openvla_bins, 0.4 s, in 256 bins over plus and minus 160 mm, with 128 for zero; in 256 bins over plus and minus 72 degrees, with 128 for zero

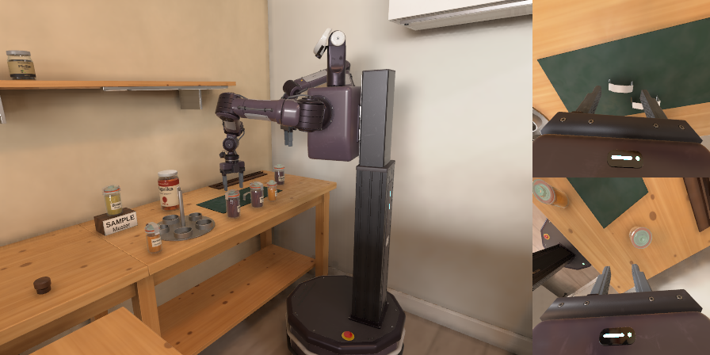R 117 -178 1713, 4 97 25, -32 -23 92, 38. L -157 44 1568, 3 97 25, 85 -16 51, 71. Base. Camera 494, -3 -97 -25

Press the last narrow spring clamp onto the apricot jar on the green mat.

128 128 128 128 128 128 88 128 155 135 129 128 128 165 128 128 128
